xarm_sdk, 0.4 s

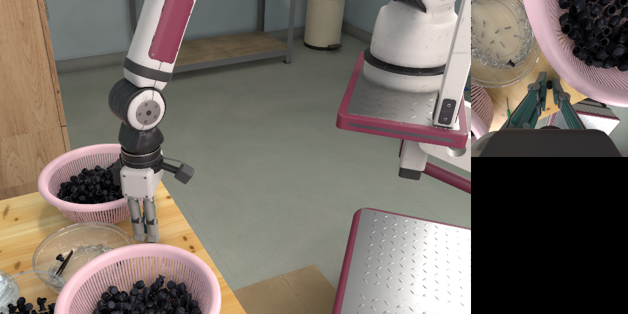R 731 380 32, 1 1 -100, 21 -98 -1, 10. Camera 367 989 608, 27 -81 -52, -95 -32 2
arm.set_servo_cartesian([731.2, 380.0, 31.6, -179.5, -0.5, 12.0])
arm.set_gripper_position(72)

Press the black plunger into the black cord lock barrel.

arm.set_servo_cartesian([729.9, 379.6, 23.2, -179.5, -0.5, 12.0])
arm.set_gripper_position(42)
